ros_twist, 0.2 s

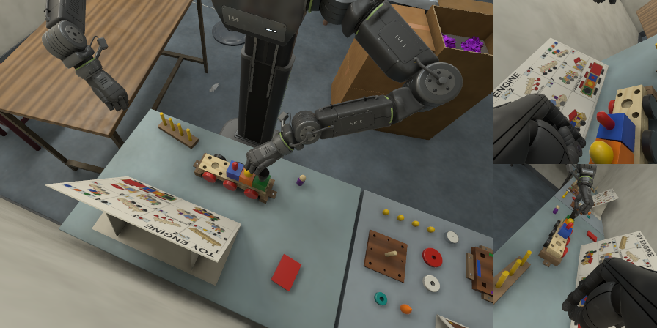R 452 -269 208, 0 0 -100, 26 97 0, 0, tips 8 39 101, 17 39 105, 6 37 57, -8 34 51, -18 33 46. L 452 141 144, 14 -15 -98, -69 69 -21, 0, tips 18 -37 68, 14 -41 105, 5 -37 62, -8 -34 56, -18 -32 50. Base. Camera 780 215 801, -44 -12 -89, -38 92 6

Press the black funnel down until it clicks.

right_twist: {linear: {x: 0.000, y: 0.000, z: 0.000}, angular: {x: 0.00, y: 0.00, z: 0.00}}
right_gripper: {position: 0.000}
right_thumb: {thumb_x: 0.000, thumb_y: 0.000, thumb_z: 0.000}
right_index: {index_x: 0.006, index_y: 0.001, index_z: 0.000}
right_middle: {middle_x: 0.000, middle_y: 0.000, middle_z: 0.000}
right_ring: {ring_x: 0.000, ring_y: 0.000, ring_z: 0.000}
right_little: {little_x: 0.000, little_y: 0.000, little_z: 0.000}
left_twist: {linear: {x: 0.000, y: 0.073, z: 0.109}, angular: {x: 0.00, y: 0.00, z: 0.00}}
left_gripper: {position: 0.000}
left_thumb: {thumb_x: 0.000, thumb_y: 0.000, thumb_z: 0.000}
left_index: {index_x: 0.000, index_y: 0.000, index_z: 0.000}
left_middle: {middle_x: 0.000, middle_y: 0.000, middle_z: 0.000}
left_ring: {ring_x: 0.000, ring_y: 0.000, ring_z: 0.000}
left_little: {little_x: 0.000, little_y: 0.000, little_z: 0.000}
cmd_vel: {linear: {x: 0.000, y: 0.000}, angular: {z: 0.00}}
